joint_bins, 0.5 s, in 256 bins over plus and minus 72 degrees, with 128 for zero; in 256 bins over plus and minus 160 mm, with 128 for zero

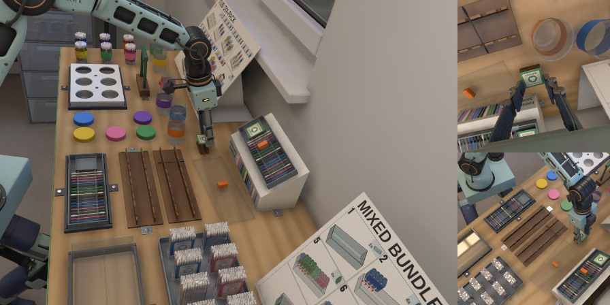R joints -49 28 -28 89 14 52 2, 552 275 54, 24 8 -97, -29 96 1, 44. Torso joints 135. Camera 480 -592 701, 13 77 -63, 98 -2 18

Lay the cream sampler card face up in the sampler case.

125 123 127 138 126 116 130 75 128
